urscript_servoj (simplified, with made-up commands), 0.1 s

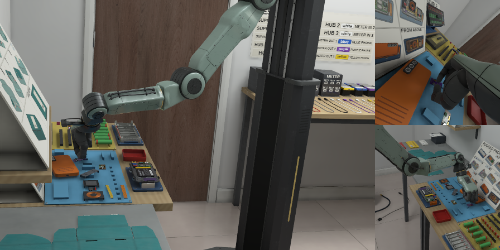R joints 3 33 53 -39 -91 96, 661 -160 21, -4 -4 -100, -14 -99 4, 1, tips 22 42 129, 24 71 131, 8 52 89, -14 48 80. Torso joints 720. Camera 1319 1510 705, -53 -80 -29, -85 53 9
servoj([0.0448, 0.5699, 0.9238, -0.6828, -1.5962, 1.6764])
rq_move(253)
set_thumb([0.022, 0.042, 0.129])
set_index([0.024, 0.071, 0.131])
set_middle([0.008, 0.052, 0.089])
set_ring([-0.014, 0.048, 0.080])
set_torso([0.720])

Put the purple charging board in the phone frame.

servoj([0.0516, 0.6656, 0.7357, -0.6761, -1.5995, 1.8002])
rq_move(254)
set_thumb([0.022, 0.041, 0.129])
